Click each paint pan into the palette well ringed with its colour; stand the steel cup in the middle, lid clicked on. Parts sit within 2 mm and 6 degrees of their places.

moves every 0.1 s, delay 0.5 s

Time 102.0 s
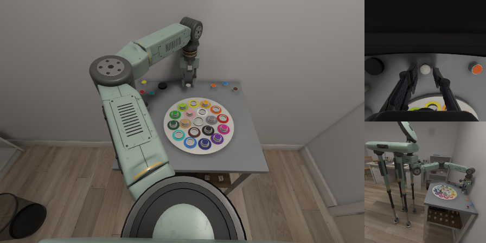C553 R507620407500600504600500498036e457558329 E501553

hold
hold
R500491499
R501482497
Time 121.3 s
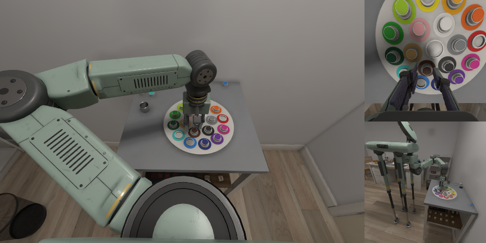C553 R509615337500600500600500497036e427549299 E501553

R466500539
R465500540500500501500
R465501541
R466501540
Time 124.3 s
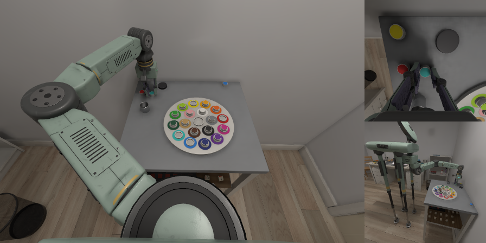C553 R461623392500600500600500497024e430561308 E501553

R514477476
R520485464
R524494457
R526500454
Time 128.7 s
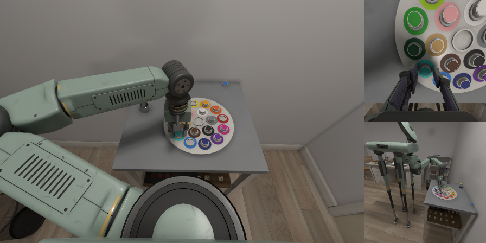C553 R496619331500600500600500497036e418551284 E501553

R483488522
R474494534500499500500
R470499540500498500500
R468500543
R468500543500499500500
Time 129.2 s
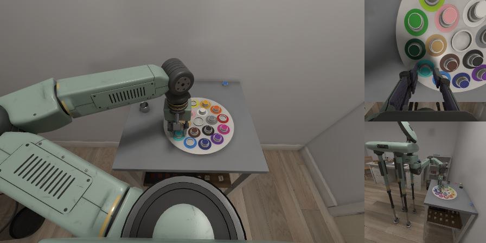C553 R495617331500600500600500497036e419550284 E501553

R468500543500499500500
R467501544501498501500
R468501544501498501500
R468500543
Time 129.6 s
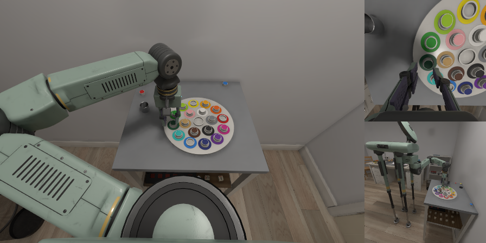C553 R486613344500600500600500500036e418551284 E501553

R468500543501499500500
R468500543501498501500
R469501542501498501500
R472501539
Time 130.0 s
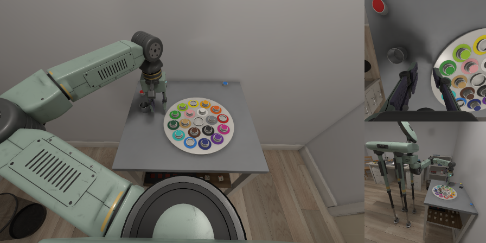C553 R473614362501600499600499502036e420554289 E501553

R478503530501499501500
R484506522501498501500
R491508513
R496506506
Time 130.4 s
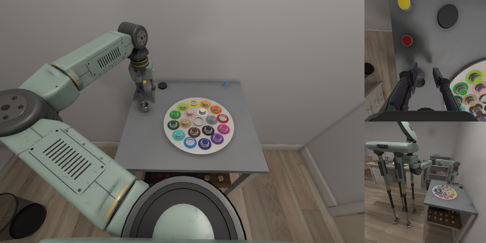C553 R459614380501600499600499504036e424556297 E501553

R499503502
hold
R501501500
hold
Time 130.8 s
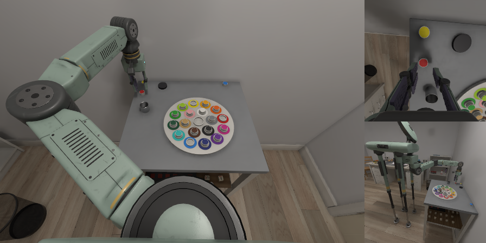C553 R449615393500600499600500506036e429558305 E501553

hold
R501507500
R501513501
R501515501
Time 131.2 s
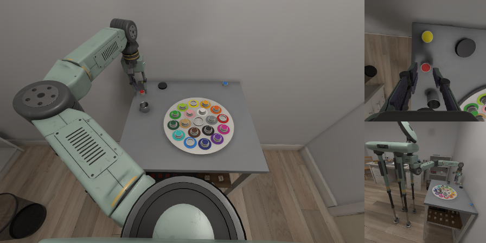C553 R448617394500600500600500506036e429559306 E501553

R501512500500500500464
R501508500
hold
hold
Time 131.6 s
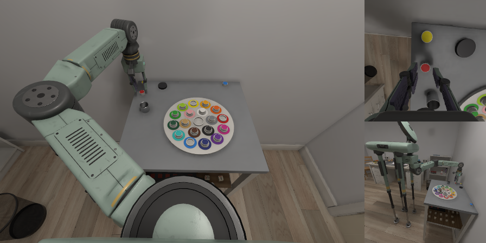C553 R449617395500600500600500506036e429560306 E501553

hold
hold
hold
R500491499
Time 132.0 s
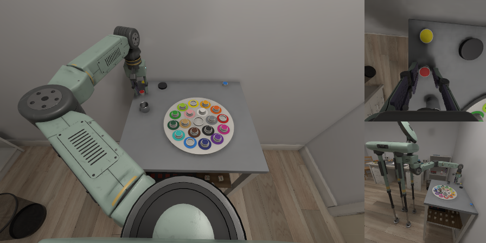C553 R449623395500600500600500506031e429562307 E501553

R502482498
R513476494
R525478489
R538485484
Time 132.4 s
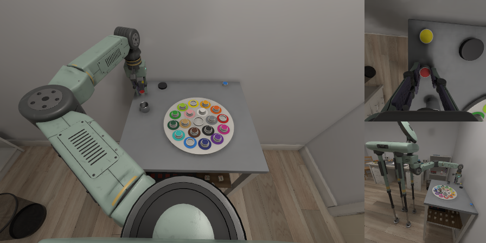C553 R449623395500600500600500506024e429562307 E501553

R545494480
R548499479
R548500478
R549500478
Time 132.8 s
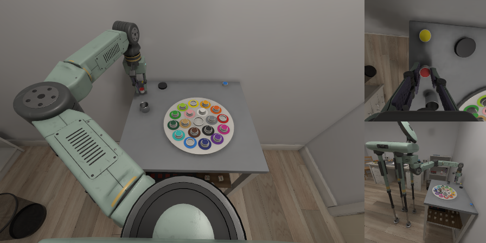C553 R451617394500600500600500506024e429559306 E501553

R548500479
R549500479e509491508
R548500479e510492509
R549500478
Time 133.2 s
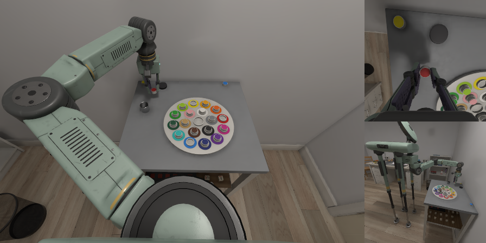C553 R468613386499600500600501506024e429556305 E501553

R549500478
R549500478
R548500479
R548500479
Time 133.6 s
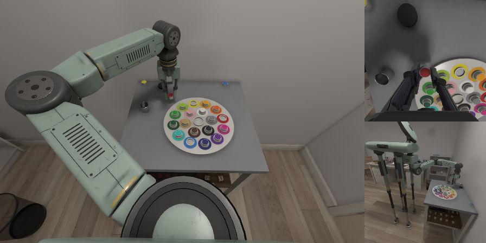C553 R489613377499600500600500506024e431553307 E501553

R548500478
R548500478
R548500479
R540501483
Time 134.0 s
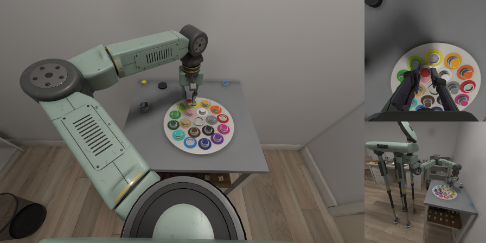C553 R509613367499600500600500506024e438550313 E501553

R532503486
R518505492
R507505496
R501504499
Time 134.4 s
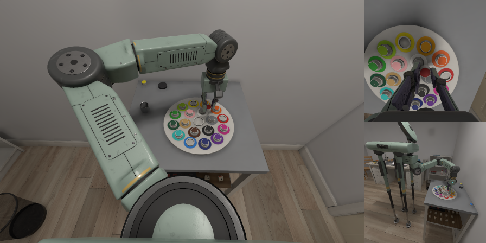C553 R527613359499600500600501506024e448548321 E501553

hold
R500501501
hold
hold
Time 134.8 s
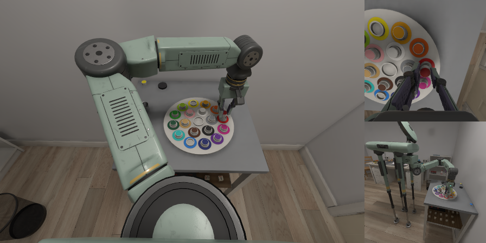C553 R543614352499600500600501506024e457548326 E501553

hold
R500505500
R500510500
R500512500
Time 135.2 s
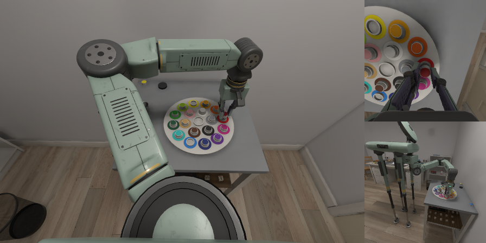C553 R543615352500600500600500506024e457548326 E501553

R499511500
R499514501
R500518501
R500519501
R500518501
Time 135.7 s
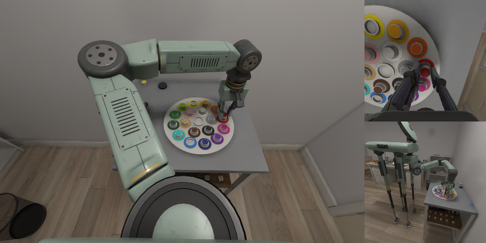C553 R543617352500600500600500506024e457549327 E501553

R500510501
R500503501
R500500501
R500498501
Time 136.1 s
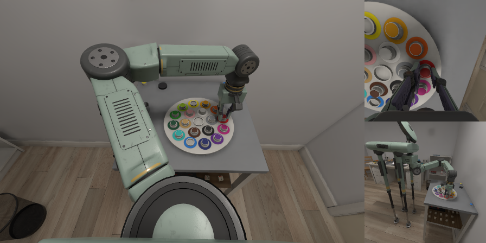C553 R544620353500600500600500506024e457551328 E501553

R500497501
hold
hold
R500497501500500500512
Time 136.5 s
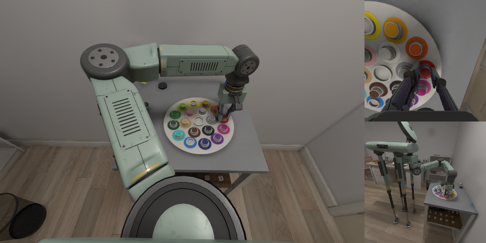C553 R543620352500600500600500506024e457551327 E501553

hold
hold
hold
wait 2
R500495500
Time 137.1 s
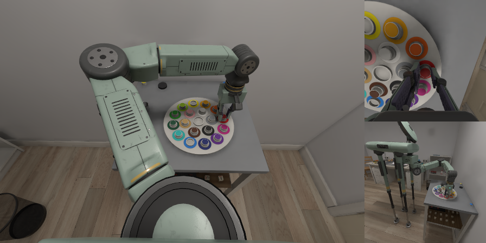C553 R543619352500600500600500506027e457551327 E501553

R501486502
R503482512502500500500
R506487528503501500500
R510494542504502500500
R512498552505502500500
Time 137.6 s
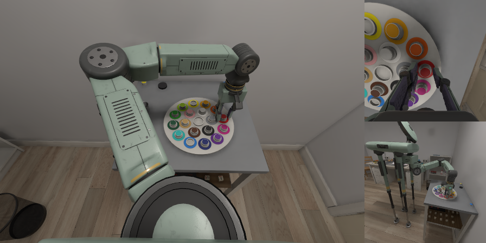C553 R543619353500600500600500506036e457550327 E501553

R512499556505502500500
R512500555505502500500
R513500555506502500500
R513501556506502500500
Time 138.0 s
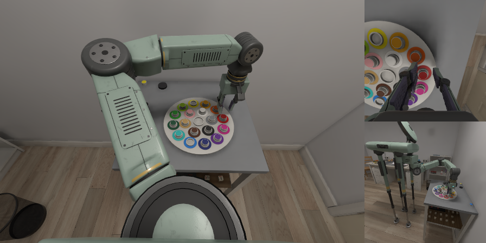C553 R544613358500600502600500506036e459548328 E501553

R512501554506502500500
R511502550506502500500
R509503540506502500500
R506505528506502500500
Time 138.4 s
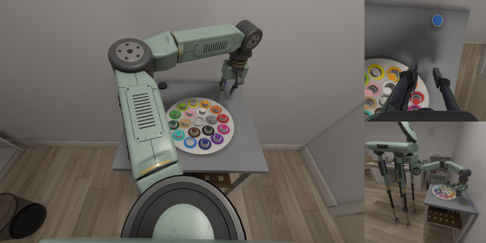C553 R549613380500600508600500503036e470551333 E501553

R504507517505502500500
R502506507
R501504502502500500500
hold
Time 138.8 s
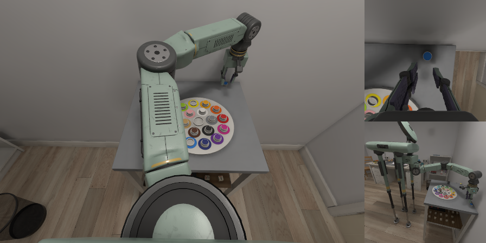C553 R555613402500599514600500500036e483554338 E501553

hold
hold
R499508500
R499516500
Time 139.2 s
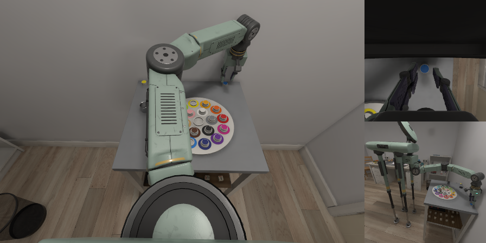C553 R556615410501598520600500498036e488556339 E501553

R499518500
R500514500500500500464
R500508500
hold
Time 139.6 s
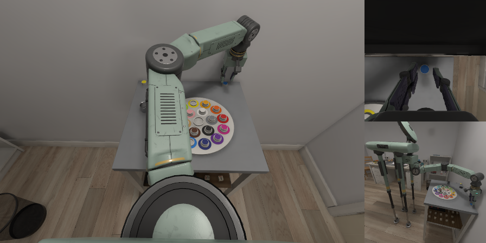C553 R556616410501598521600500498036e487556339 E501553

hold
hold
hold
hold
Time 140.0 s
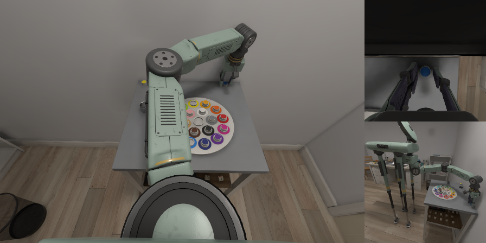C553 R556622411500598521600500498034e487559339 E501553

R500490499
R498480496
R492475485
R485479472
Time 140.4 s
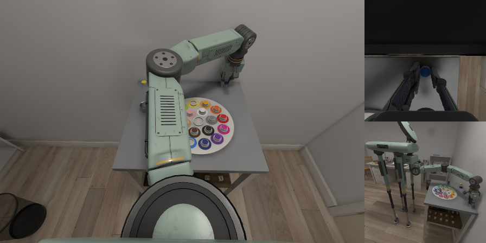C553 R556623411501598521600500498025e487559339 E501553

R477486460
R473494452
R471500450
R471501449
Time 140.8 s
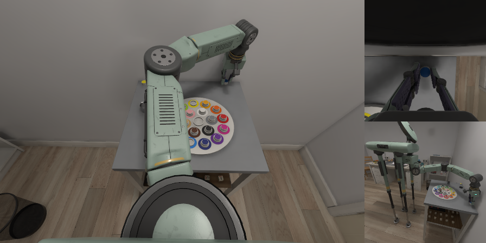C553 R556617409501598521600500498024e486557339 E501553

R471501448
R472500448
R472500449
R471501448
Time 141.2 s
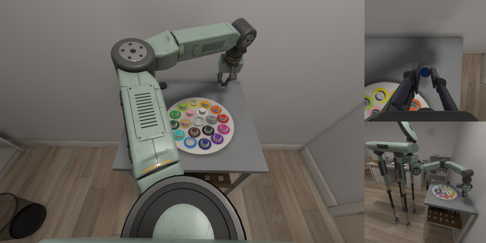C553 R546612392501597522600500498024e471551333 E501553

R471501448
R471501449
R472501449e465510469
R472501448e466516468
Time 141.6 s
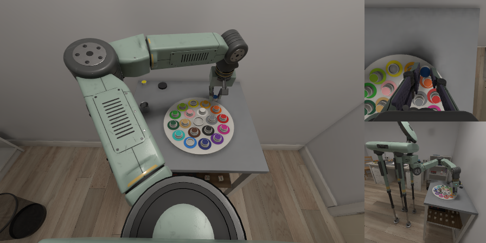C553 R534612371501598522600500498024e453546323 E501553

R471500448e469511463
R473500453
R483501469
hold
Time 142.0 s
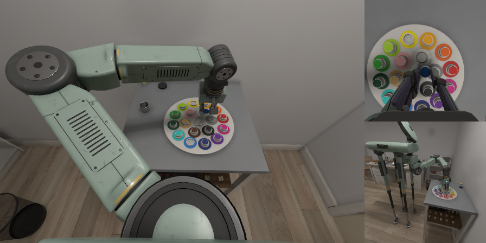C553 R522612350501598522600500498024e438544310 E501553

hold
R500500500
hold
R500499500
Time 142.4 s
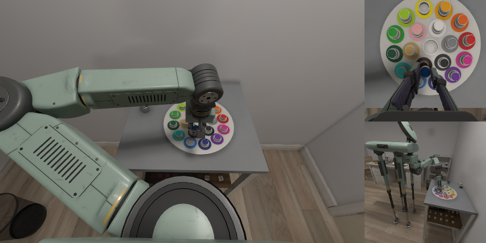C553 R511613330501598522600500498024e425548295 E501553

R500499500e500503499
R500499500e500506498
Re501508497
Re501509497
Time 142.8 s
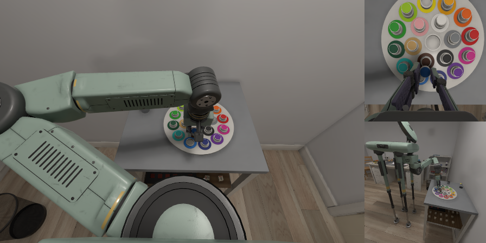C553 R511613329501598521600500498024e423549292 E501553

Re501511497
Re501513497
Re501514498
Re502513498
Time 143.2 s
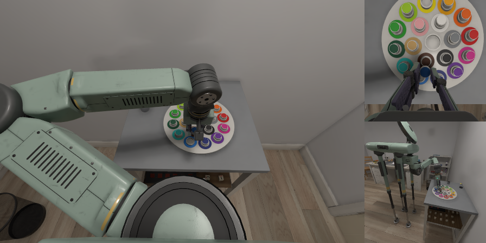C553 R511610329501598521600500498024e423547292 E501553

Re502512498
Re502513498
Re502513498
Re502512498
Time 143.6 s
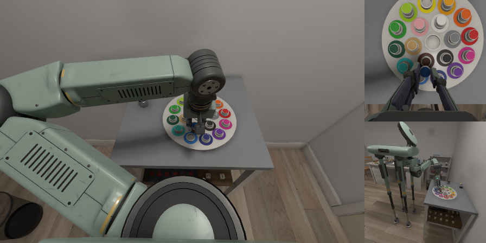C553 R511602329501598521600500498024e423544291 E501553

R500501500e502510499
Re502508499
hold
hold
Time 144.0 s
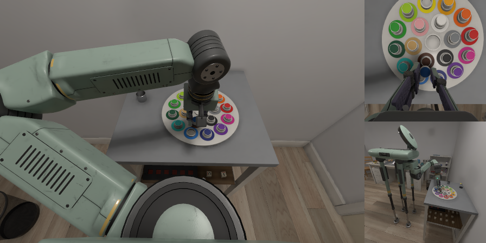C553 R511594329501598521600500498024e424541290 E501553

hold
hold
hold
hold
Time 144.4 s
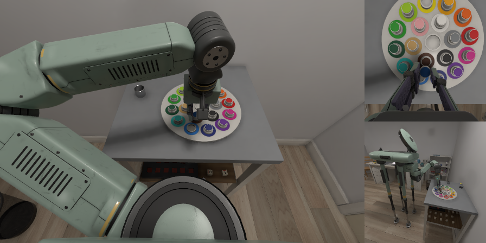C553 R511588329501598521600500498024e425539289 E501553

R493502487
R487503477
R489504481
R495506492
R499505498
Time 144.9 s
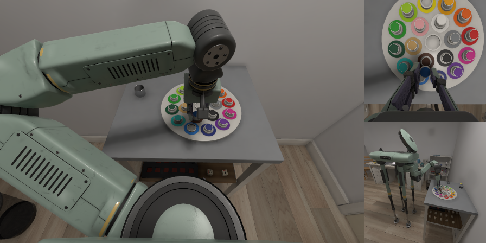C553 R511588329501598521600500498024e425540289 E501553

R500503500
R500501500
hold
hold
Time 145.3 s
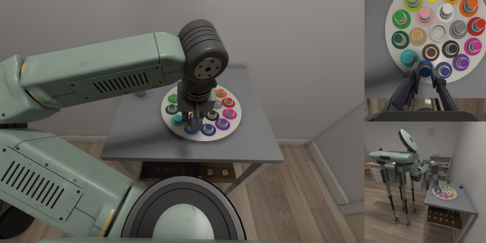C553 R507589322501598522600500498024e421543283 E501553

R500505501
R500510501
R500512501
R500511500
R500514500
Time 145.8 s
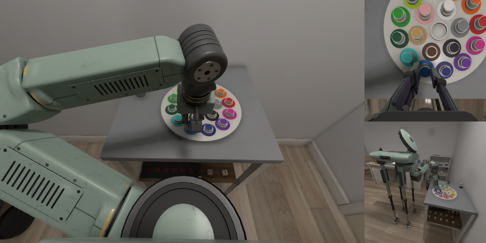C553 R507590322501598521600500498024e421543283 E501553

R500516500
R500518500
hold
R500510500
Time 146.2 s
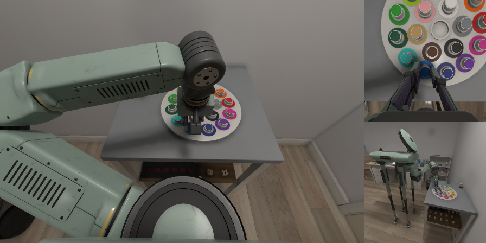C553 R507593322501598521600500498024e420544284 E501553

R500503500
R500500500
R500498500
hold
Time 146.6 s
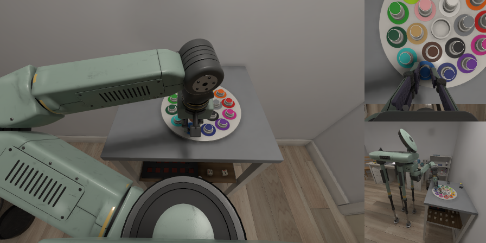C553 R507596323501597522600500498024e420545284 E501553

hold
R500497500500500500512
hold
R500498500
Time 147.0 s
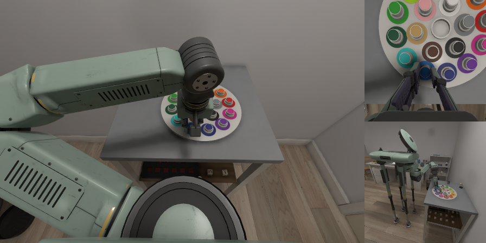C553 R507595322501598522600500498024e420545284 E501553

hold
R500499500
R499491501
R497484505
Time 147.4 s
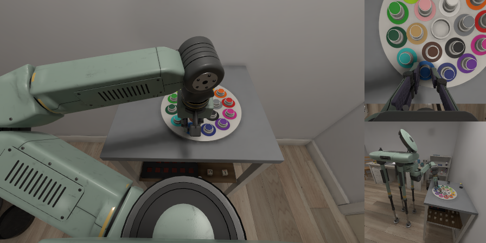C553 R507595322501598522600500498028e420545284 E501553

R489485518500498500500
R480490531499496500500
R473495542499495500500
R469499547500495500500e498507499
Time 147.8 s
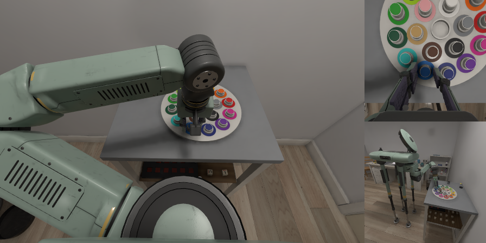C553 R507594322501598521600500498036e420545284 E501553

R469500548501495501500
R469500548501495501500
R469500548501495501500
R468501549501495500500
